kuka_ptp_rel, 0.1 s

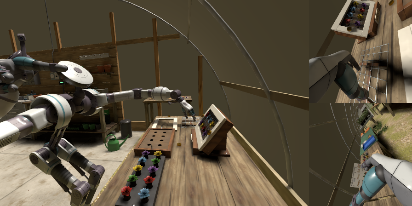R joints 37 80 47 129 42 -98 142, 574 -613 471, 98 -4 -17, -8 -97 -22, 119, tips 21 -14 152, 30 130 154, 6 130 155. L joints 129 51 -94 74 88 -47 -27, 976 378 57, 27 26 -93, -71 71 -1, 50, tips 21 -9 154, 22 -104 155, 9 -54 93. Torso joints 292. Base. Camera 951 -925 445, -22 96 -18, 98 21 -6

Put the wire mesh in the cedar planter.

R: PTP_REL {A1 -0.01, A2 0.06, A3 -0.04, A4 0.00, A5 0.01, A6 0.01, A7 0.06}
L: PTP_REL {A1 -0.02, A2 -0.01, A3 0.01, A4 -0.06, A5 0.04, A6 0.01, A7 -0.06}
L: GRIP(47.9)
